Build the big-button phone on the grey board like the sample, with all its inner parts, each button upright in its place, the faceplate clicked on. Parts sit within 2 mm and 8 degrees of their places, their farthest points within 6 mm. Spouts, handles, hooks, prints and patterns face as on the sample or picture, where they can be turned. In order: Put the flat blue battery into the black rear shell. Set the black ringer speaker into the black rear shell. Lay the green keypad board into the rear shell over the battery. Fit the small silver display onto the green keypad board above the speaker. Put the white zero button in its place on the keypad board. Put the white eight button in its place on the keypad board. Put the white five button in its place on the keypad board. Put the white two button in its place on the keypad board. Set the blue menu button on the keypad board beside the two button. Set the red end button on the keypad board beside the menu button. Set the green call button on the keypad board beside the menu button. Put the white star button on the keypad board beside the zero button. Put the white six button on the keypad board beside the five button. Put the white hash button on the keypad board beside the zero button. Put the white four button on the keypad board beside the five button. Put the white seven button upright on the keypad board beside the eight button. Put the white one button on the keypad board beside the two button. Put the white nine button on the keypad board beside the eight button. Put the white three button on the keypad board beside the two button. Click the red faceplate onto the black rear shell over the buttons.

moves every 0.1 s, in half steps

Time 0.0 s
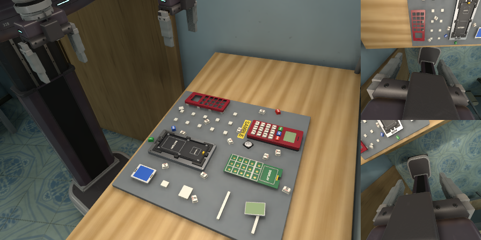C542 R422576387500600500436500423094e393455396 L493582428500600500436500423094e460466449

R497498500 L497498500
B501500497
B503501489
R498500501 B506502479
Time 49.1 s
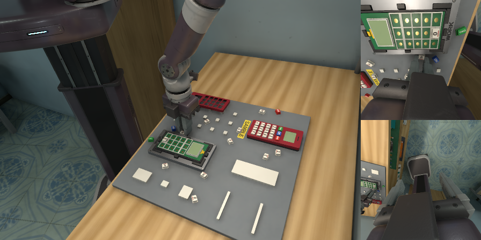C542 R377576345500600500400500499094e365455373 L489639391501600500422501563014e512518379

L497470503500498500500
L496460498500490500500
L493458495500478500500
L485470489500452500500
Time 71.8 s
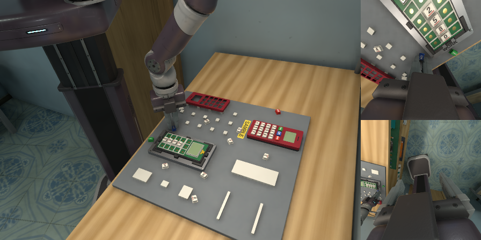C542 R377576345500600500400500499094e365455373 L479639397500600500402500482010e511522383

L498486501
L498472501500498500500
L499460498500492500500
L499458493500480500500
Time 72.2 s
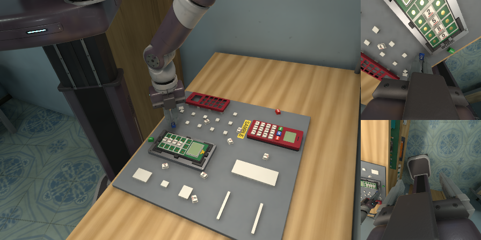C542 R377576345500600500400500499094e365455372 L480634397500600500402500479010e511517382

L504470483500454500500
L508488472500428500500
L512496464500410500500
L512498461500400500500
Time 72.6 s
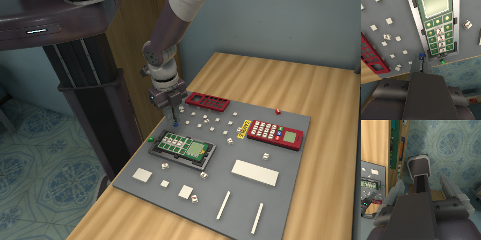C542 R377576345500600500400500499094e365455373 L481631393500600500417500444010e507511376

L511498460500396500500
L511498460500394500500
L512498459500394500500
L514498460499394498500
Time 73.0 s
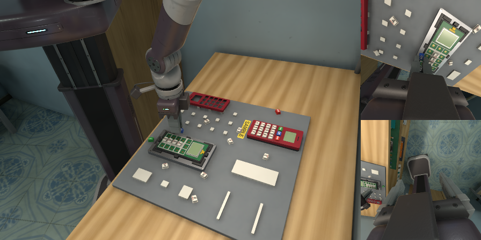C542 R377576344500600500400500499094e365455373 L484631383500600501489501401010e502508368

L514498460499394498500
L512498461500394500500
L511498463500400500500
L510498465499406498500
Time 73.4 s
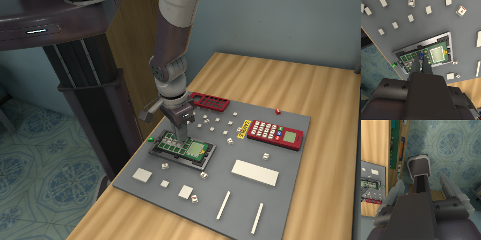C542 R377576344500600500400500499094e365455373 L487631374500600501560501420010e498505363

L508500472499426498500
L505500481498446501500
L501502489497468500500
L500506497499484498500
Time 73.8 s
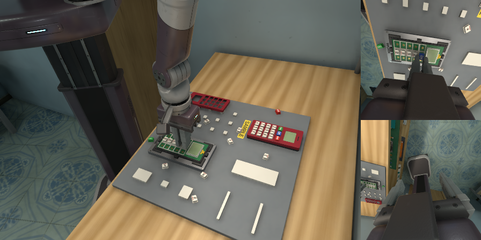C542 R377576344500600501400500499094e365455373 L488631369500600500587500451010e496505361

L498506501
L498506501
L498502501500500500500
L498500501
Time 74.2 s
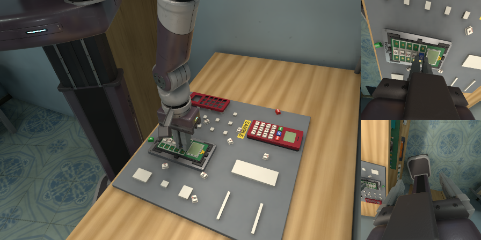C542 R377576344500600500400500499094e365455373 L488633369500600500589500454010e496507360

hold
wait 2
L498500501
hold
L498502501
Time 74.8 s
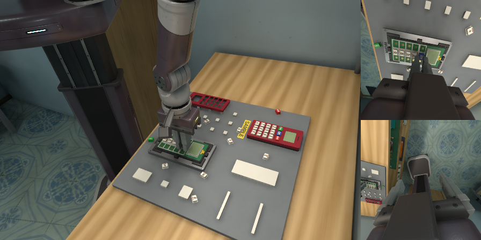C542 R377576345500600500400500499094e365455373 L489633369500600500589500454010e496507360

hold
L497500503
hold
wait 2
L498500501500500500505
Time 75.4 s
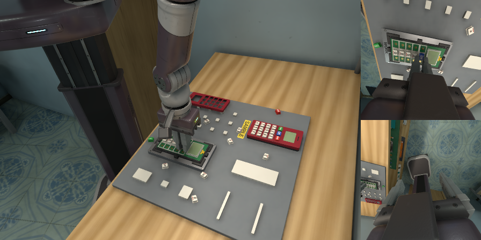C542 R377576345500600500400500499094e365455373 L488633369500600500589500454010e496507360

hold
L498498501
hold
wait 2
L498492501
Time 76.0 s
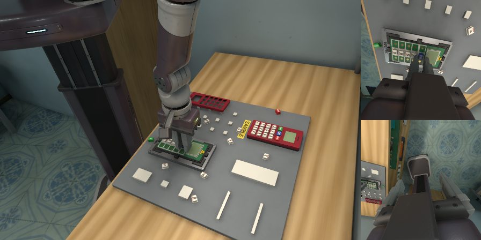C542 R377576345500600501400500499094e365455373 L488634368500600500589500454015e496508360

L500488503500500500505
L505490506500498500500
L516494510499496498500
L542496522499490498500
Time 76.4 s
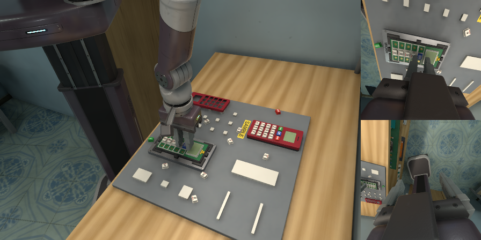C542 R377576344500600501400500499094e365455373 L490632369500600500590500455020e498506362

L569498533500484500500
L590498545500480500500
L602498551500478500500
L604498554500478500500
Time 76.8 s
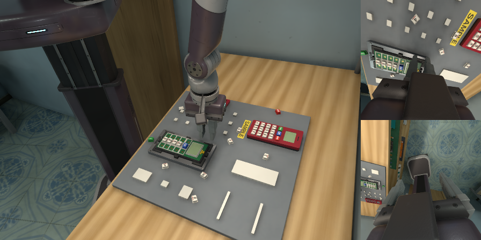C542 R377576345500600501400500499094e365455373 L508632378500600499595500468020e510505377

L604498554500476500500
L606498553502476499500
L605498551502476499500
L610498552500476500500
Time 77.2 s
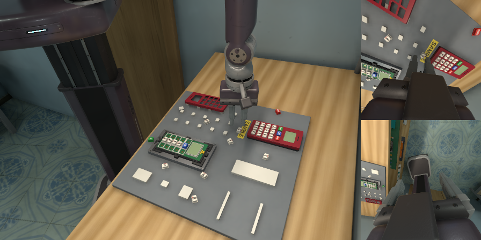C542 R377576345500600501400500499094e365455373 L531632388500600500599500485020e518506392

L609498553500476500500
L603498552500478497500
L595498549500480497500
L577498540502482499500
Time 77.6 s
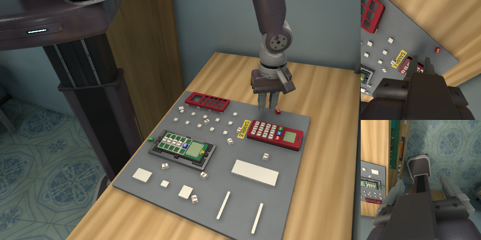C542 R377576345500600500400500499094e365455373 L553632399500600500600500501020e522512403

L558496530502486499500
L534496516
L516498507499496498500
hold
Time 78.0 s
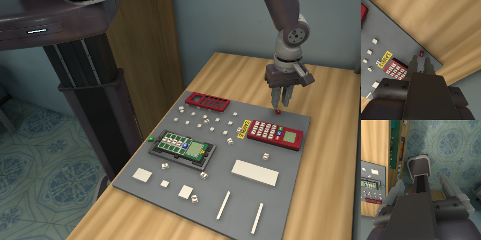C542 R377576345500600500400500499094e365455373 L562632403500600500600500508020e522517407

hold
hold
hold
L498510501
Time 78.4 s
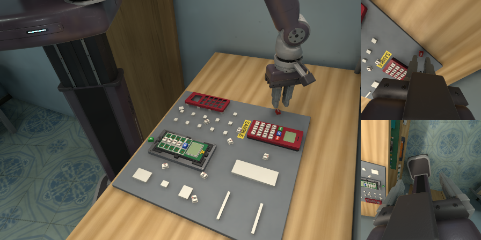C542 R377576345500600500400500499094e365455373 L562632403500600499600500508020e522517407

L498522501
L497530500
L499530498
L498520501
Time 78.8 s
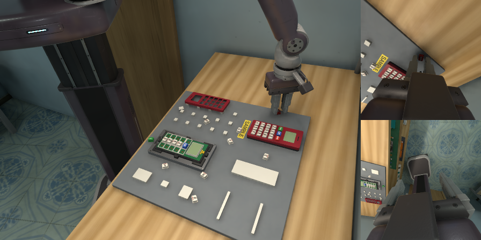C542 R377576345500600500400500499094e365455373 L562639403500600500600500508020e522523407

L498510501
hold
hold
L498496501502500499488
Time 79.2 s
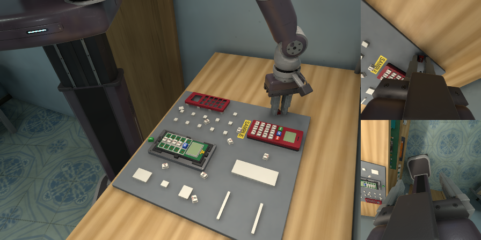C542 R377576345500600500400500499094e365455373 L562640403500600500600500508020e522525407

hold
L498498501500500500500
hold
hold
hold
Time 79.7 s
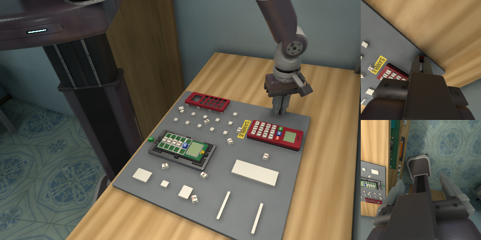C542 R377576345500600500400500499094e365455373 L562640403500600500600500508010e522525407

L497484500
L497470500
L489458496500502500500
L477456491500504500500
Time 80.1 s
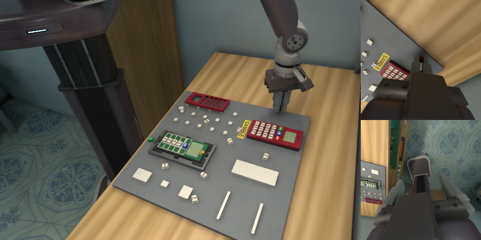C542 R377576345500600500400500499094e365455372 L561635403500600500600500508010e522519406

L450470477500510500500
L423486463500516500500
L399496451500522500500
L390498446500524503500
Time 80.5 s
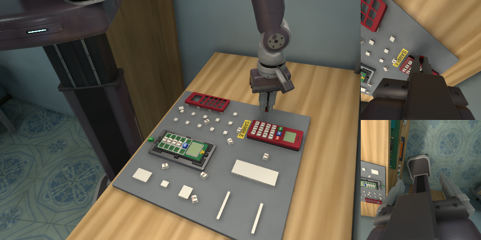C542 R377576345500600500400500499094e365455373 L550631397501600500600499499010e520509400

L387498445500524503500
L387498445500524500500
L387500445500524500500
L387500445501524502500
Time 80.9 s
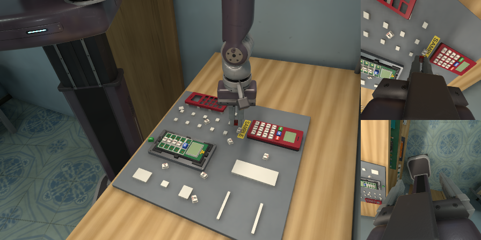C542 R377576345500600500400500499094e365455372 L523631384501600500598499479010e515504387

L387498445501524502500
L390498446498524501500
L394500447498522501500
L401500452498520501500
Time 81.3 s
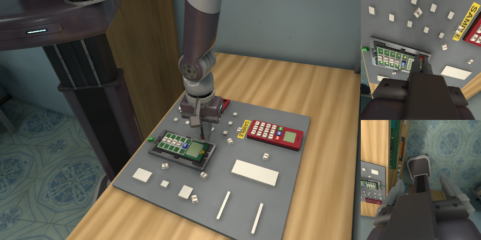C542 R377576344500600500400500499094e365455373 L500631372501600501593500463010e503504369

L420500463498516501500
L441500473498512501500
L466504484498508501500
L484508493
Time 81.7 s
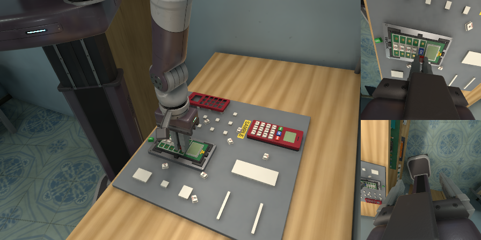C542 R377576344500600501400500499094e365455373 L488631366501600500589500455010e493505359

L494510499
L497508500
L498504501
L498500501
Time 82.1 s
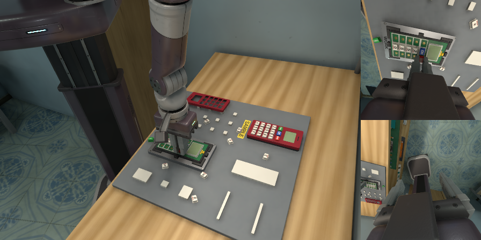C542 R377576345500600500400500499094e365455373 L487633366500600500589500454010e493507358

hold
hold
L498500501
L497502503
L497504503
